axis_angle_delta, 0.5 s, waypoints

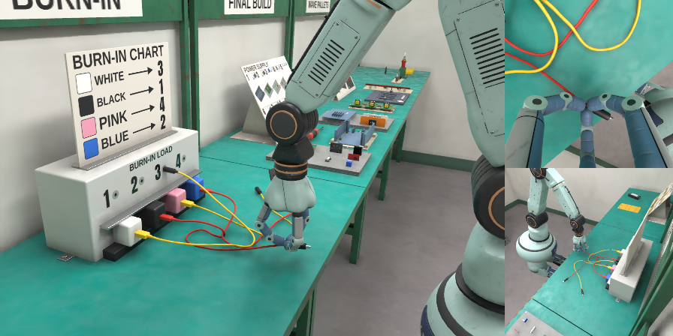R 287 -126 816, -3 0 -100, -98 22 3, 4, tips 0 -14 131, 8 1 134, -8 1 134. Base. Camera 351 603 1254, 1 -93 -36, -100 -2 3

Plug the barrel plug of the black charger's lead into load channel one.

position: 0.6 0.0 3.2; rotation: 0.00 -0.01 1.00 4.3; gripper: 0.0; thumb: 0.0 0.1 -0.1; index: -0.9 -0.2 -0.5; middle: 0.9 -0.1 -0.5
base: 0.0 0.0 0.0
